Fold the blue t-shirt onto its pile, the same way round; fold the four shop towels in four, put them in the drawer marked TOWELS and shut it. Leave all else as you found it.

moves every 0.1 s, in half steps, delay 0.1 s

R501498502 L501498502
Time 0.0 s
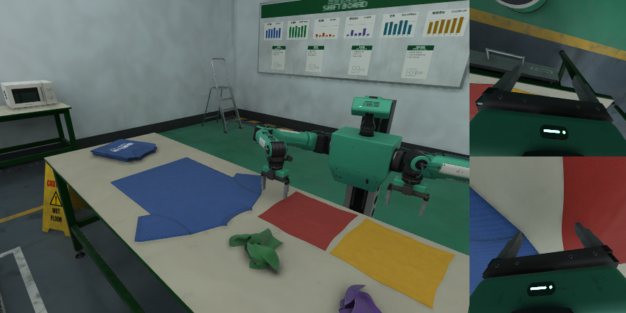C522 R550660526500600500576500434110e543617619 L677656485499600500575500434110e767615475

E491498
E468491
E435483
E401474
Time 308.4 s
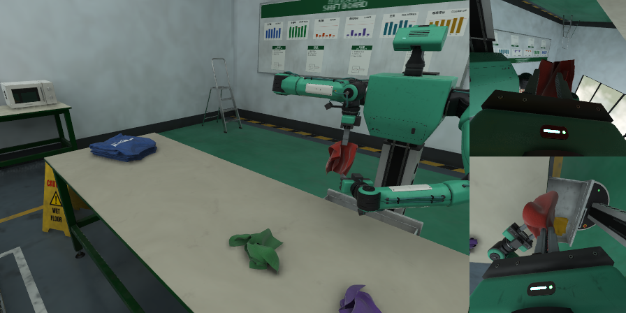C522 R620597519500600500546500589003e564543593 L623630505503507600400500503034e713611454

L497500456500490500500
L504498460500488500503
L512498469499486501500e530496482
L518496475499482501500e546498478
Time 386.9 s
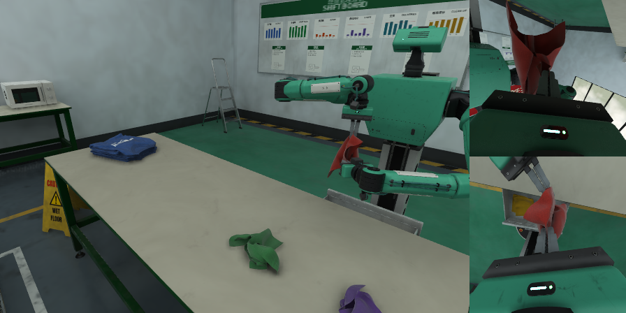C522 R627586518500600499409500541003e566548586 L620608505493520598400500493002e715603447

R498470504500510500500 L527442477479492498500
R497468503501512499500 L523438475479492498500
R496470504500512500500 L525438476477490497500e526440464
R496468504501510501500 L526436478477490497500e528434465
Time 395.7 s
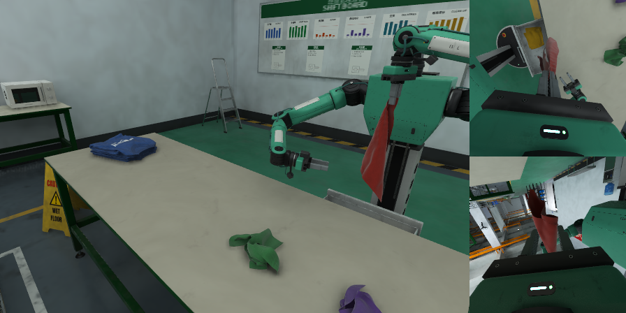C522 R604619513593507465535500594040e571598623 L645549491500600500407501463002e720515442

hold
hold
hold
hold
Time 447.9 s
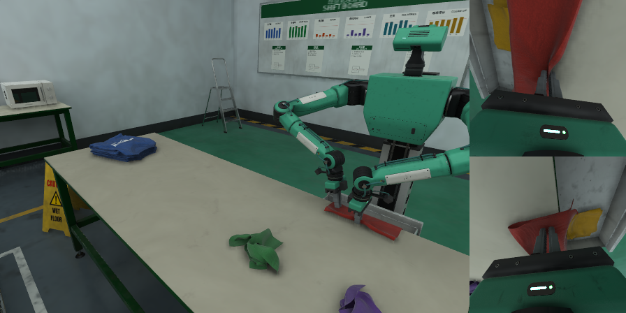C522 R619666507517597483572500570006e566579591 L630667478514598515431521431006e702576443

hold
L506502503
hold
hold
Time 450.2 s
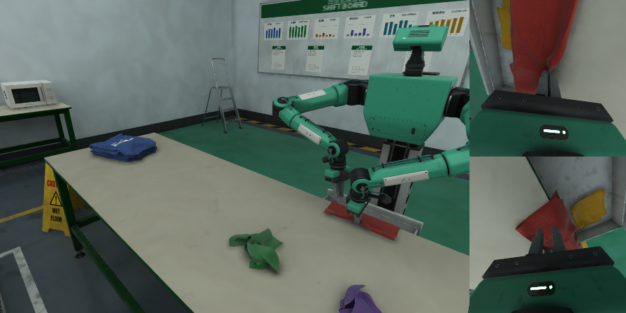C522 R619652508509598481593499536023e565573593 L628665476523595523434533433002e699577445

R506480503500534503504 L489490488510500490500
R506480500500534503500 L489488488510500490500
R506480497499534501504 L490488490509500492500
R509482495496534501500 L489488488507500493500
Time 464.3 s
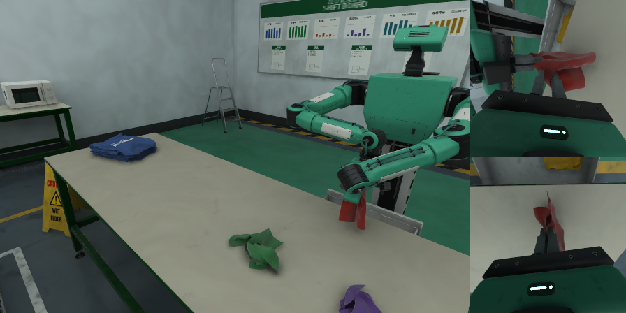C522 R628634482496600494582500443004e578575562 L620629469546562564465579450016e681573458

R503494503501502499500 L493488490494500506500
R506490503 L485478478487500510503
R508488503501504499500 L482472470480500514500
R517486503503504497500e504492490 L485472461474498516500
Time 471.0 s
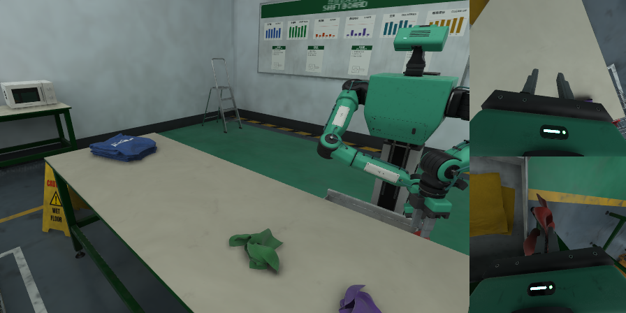C522 R699680478526593475584465459004e611607544 L644632417500600501498501400039e732548430

R484510524490502490500
R485508522492504489500
R488506522493508487500
R485508522495510486500
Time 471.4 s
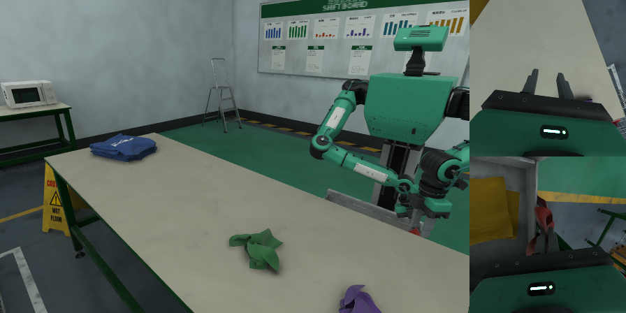C522 R695682483533589468579455458004e604611553 L645632417500600501498501400039e732548430

R487508524495510486500
R485508522493508487500
R485508522495508489500e478514541
R484510521496510487500e479514539
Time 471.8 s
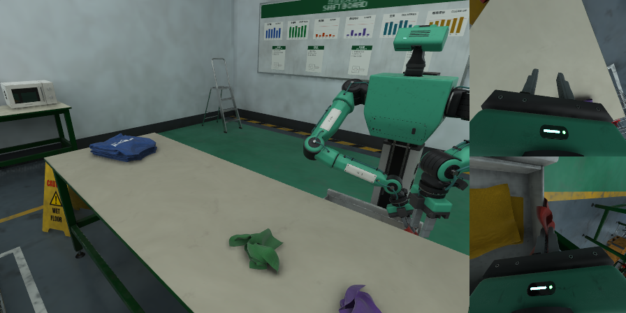C522 R692684487539584463573447456004e600616562 L645632417500600501498501400039e732548430

R485510519496510487500
R485512519496508487500
R485512519496508487500
R487512521497508489500
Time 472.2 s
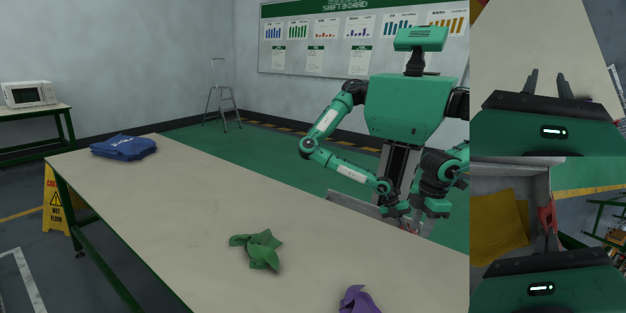C522 R689688491544579458563439452004e596620571 L645632417500600501498501400039e732548430

R487512518497506491500
R490510513497504494500
R493506507499504496500
R497502506
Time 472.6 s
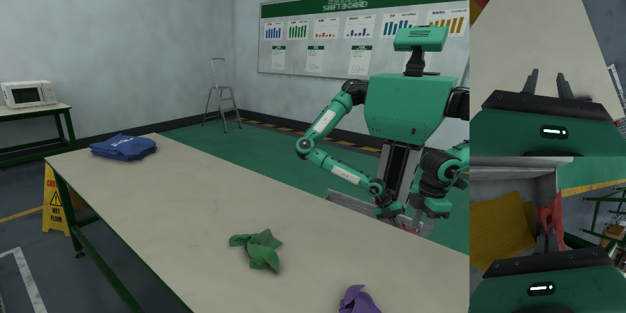C522 R687690493546577455559436451004e595622577 L645632417500600501498501400039e732548430

hold
R500498503499500499500
hold
hold
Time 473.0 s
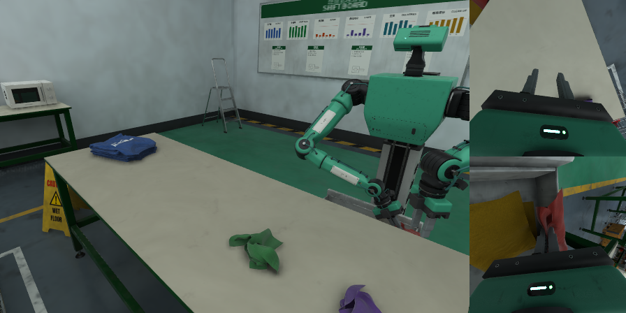C522 R687690493546576455559436451004e595622578 L645632417500600501498501400039e732549430

R501498501
hold
hold
hold
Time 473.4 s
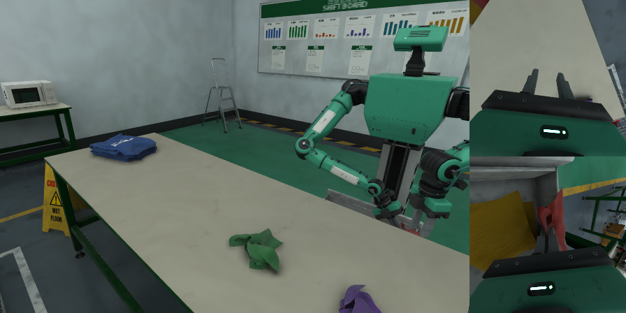C522 R687690493546576455559436451004e595622578 L645632417500600501498501400039e732549430

hold
hold
R497502506
R493506510501502499500
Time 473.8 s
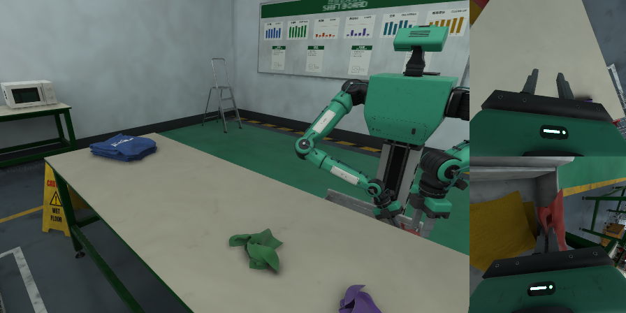C522 R687690493546576455559436451004e595622578 L645632417500600501498501400039e732549430

R490510515500502497500
R485510519500502497500
R484512521500504497500
R484514521499504496500
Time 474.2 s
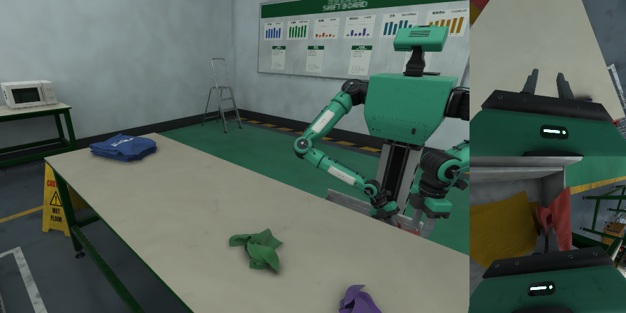C522 R683693497547576454556435449004e593623583 L644632417500600501498501400039e732549430

R484514521499502496500e490496518
R483514519500502497500e488492514
R484512518500502497500
R484514521500502497500
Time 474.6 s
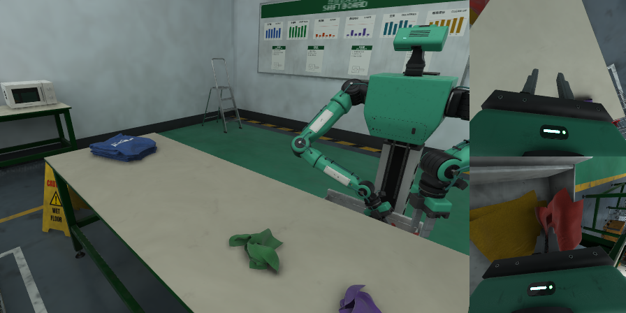C522 R680696501548574454554433449004e592623587 L644632417500600501498501400039e732548430

R484514521
R483514519
R483514519
R483512519
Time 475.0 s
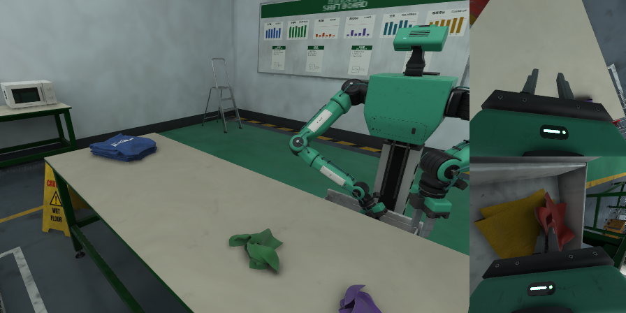C522 R676699505548574454554433449004e590623591 L644632417500600501498501400039e732548430

R483512519
R483512519
R483512519
R483510519
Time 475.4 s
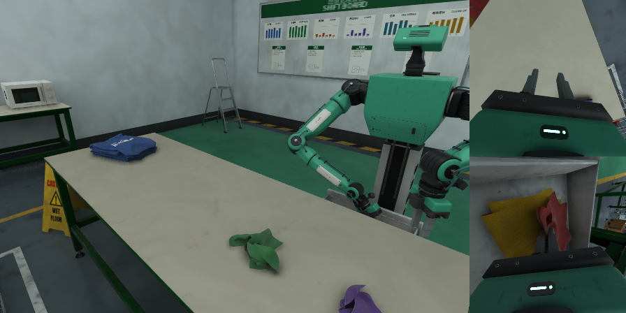C522 R672702508548574453554433449004e588622595 L644632417500600501498501400039e732548430

R484508518
R485508517
R487506512
R490502510
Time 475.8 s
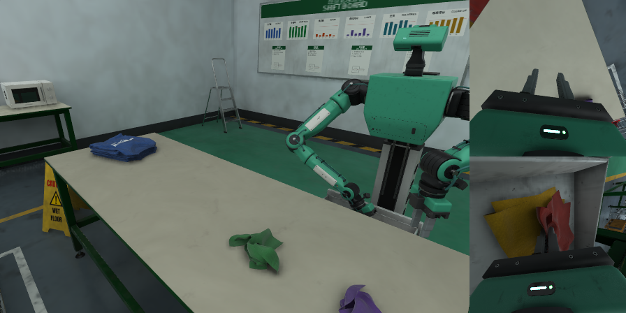C522 R669704511548574453554433449004e587621598 L644632417500600501498501400039e732548430

hold
R500500503
Re497494489
hold
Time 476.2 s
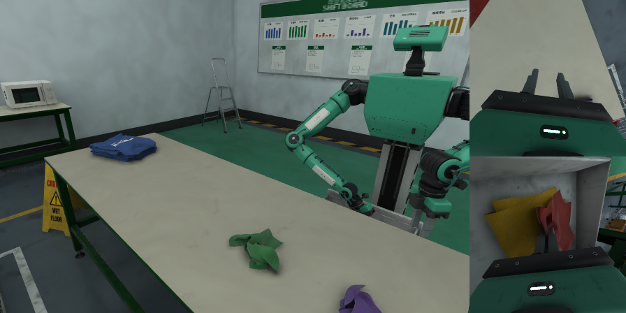C522 R668704512548574453554433449004e586620598 L644632417500600501498501400039e732548430

hold
hold
R506484497504500504500
R510466493510500510500
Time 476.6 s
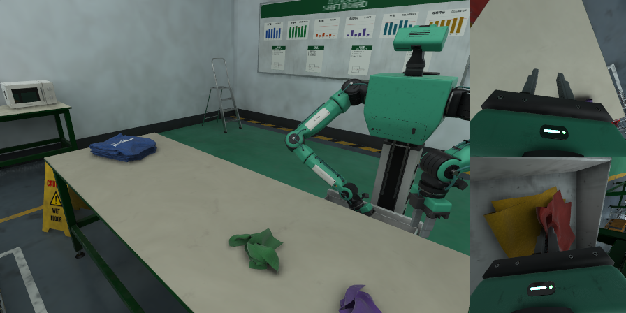C522 R669703511547575454554434448004e586620597 L644632417500600501498501400039e732548430

R514448486517500517500 L503496503500504500500
R517436483521500522500 L503496503500506500500
R519426482522500523500e500466419 L501496501500506500500
R517422483522500523500e502458410 L500496503500508500500
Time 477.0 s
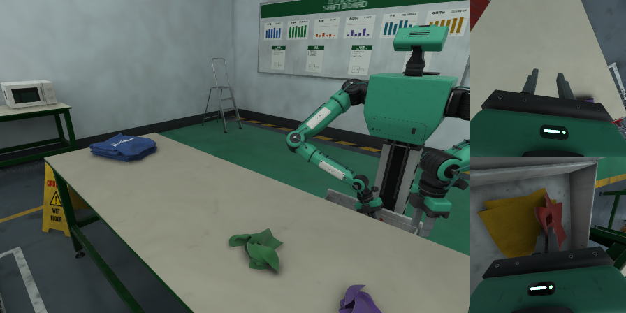C522 R672688508534588467564453439004e586616586 L645631417500600501494501400039e732548430

R515420483525500523500 L500496506500510500500
R513420485525500523500 L500494508497510500500
R509420486522500523500 L501492510497510500500
R503426492521498522500e517446420 L500494511501510501500
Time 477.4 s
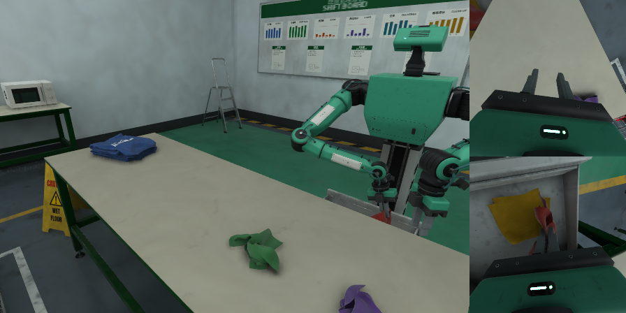C522 R675672504518597483570475433004e588606567 L644631418500600500486500401039e732548430

R497430494515488519500 L500494511506512503500
R492436497510474513500 L498494513510512504500
R487440501505466509500 L498492516514514506500
R484442504503464509500 L498492516515514507500
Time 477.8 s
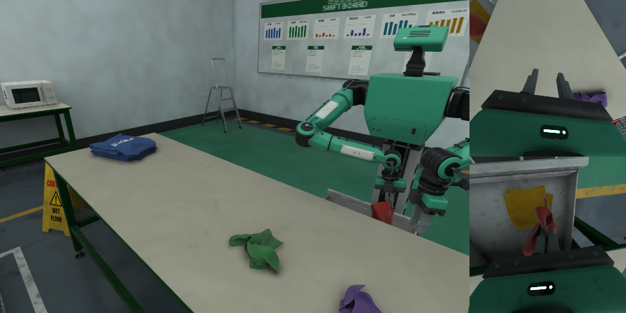C522 R673660504511599491581486444004e588594557 L644630420497600507478506403039e734549429

R483444505501464507500 L500492517515514507500e504508499
R480446505504464507500 L500492517517516506500
R477448508504464507500 L497490517515516507500
R476450509503462509500 L498492518515514507500
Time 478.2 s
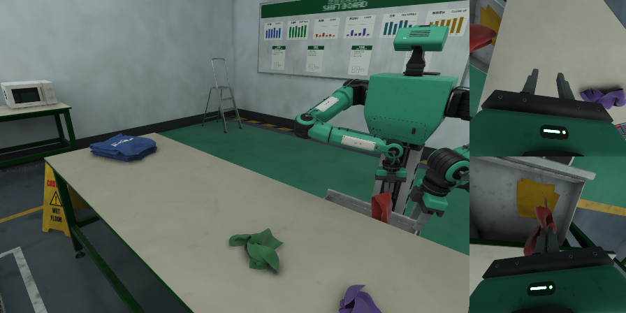C522 R669649505508600496594491467004e586583555 L644628423494598519467516407039e735551429

R476452509501462507500e487446495 L498492518515514507500
R476454509503464506500 L498492518515516507500
R476456509504464507500 L497492520515516507500
R477458508503464509500 L497492520515514507500
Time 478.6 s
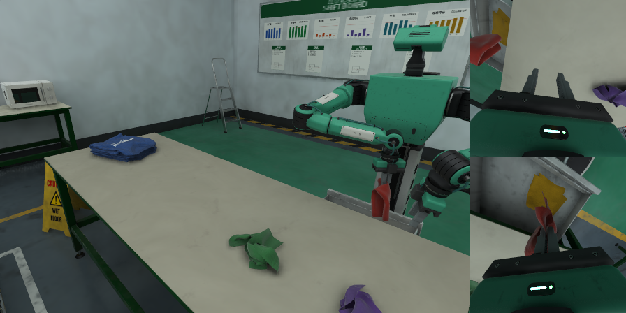C522 R663638506502600499600498498004e583573554 L643627427491594532454525415039e736555429

R477460508500464506500 L497492520515514507500
R477462508500462503500 L497490520514512509500
R479464509501462501500 L495492521513512510500
R479464509501462501500 L494492522514512512497
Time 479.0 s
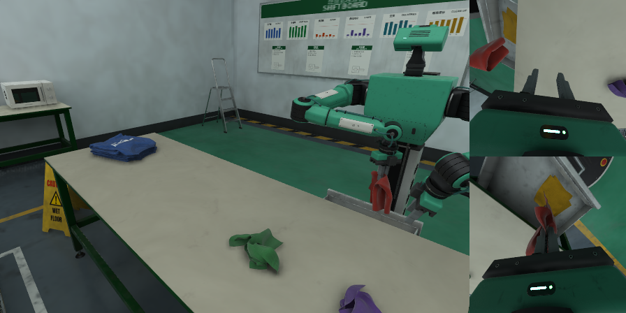C522 R658630508500600500597500525004e580566556 L642626431488590543444530422038e737558429

R479466509500462500500 L494492522514510512500
R477466508500462500500 L492492521514510512500
R477466511500464500500 L492492521514512512500e494514503
R477468511500464500500 L492492524514512512500e491512503
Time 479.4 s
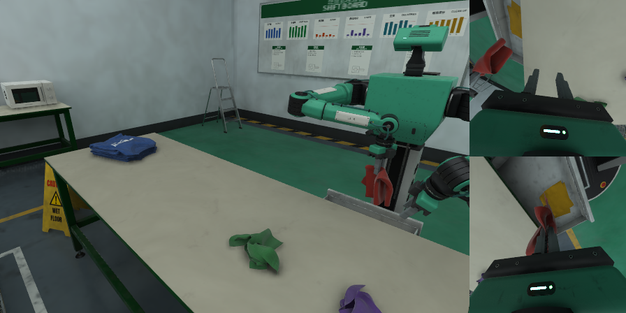C522 R654624509500600500588500548004e577560560 L641625434485584552437532429036e737561429

R477468511500462500500 L494492525513512510500
R476470512500462500500 L492492524513510510500
R476470512500462500500 L491492522514510512500
R477470511500462500500 L491492522514512512500
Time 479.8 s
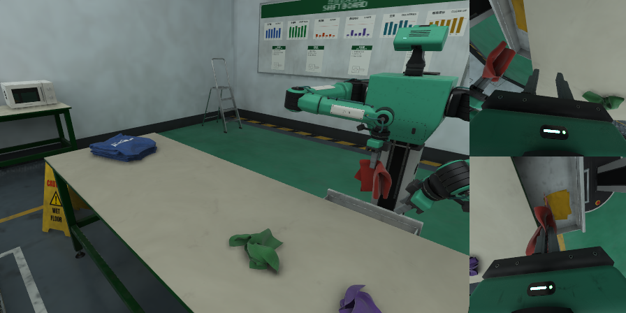C522 R649618511500600500571500570004e574556565 L639623439483577561429533438036e736565429

R477472511500462500500e488478525 L491492525514512512500
R477474511500464500500 L491492525514510512500e484518504
R480472511500464500500 L492492527514510512500
R480472511500462500500 L491488525514512512497
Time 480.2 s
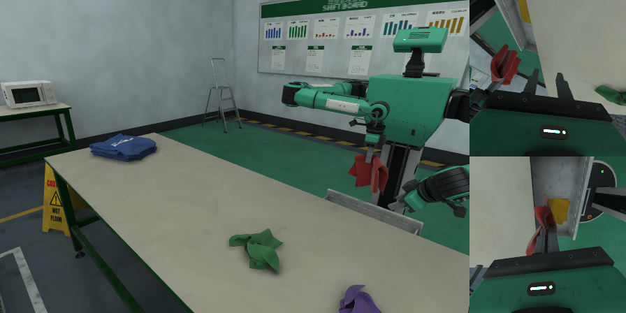C522 R644611513500600500546500589004e572550570 L637622444482568571420532449036e735568430

R481478512500462500500 L492496527514512512500
R481476509500462500500 L491492525514512512500
R483476508500462500500 L492490524514510512500
R483478508500462500500 L494492525514510512500
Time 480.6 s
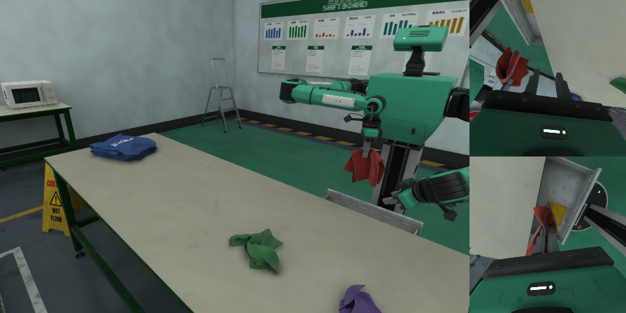C522 R640607514500600500523500597004e570549575 L635621448483560578414530458033e732573431

R486478508500462500500 L492492527514510512500
R487478507500462500500 L492492527513508510500
R487480507500462500500 L492492527513506510500
R487480507500464500500 L492492527511506512500
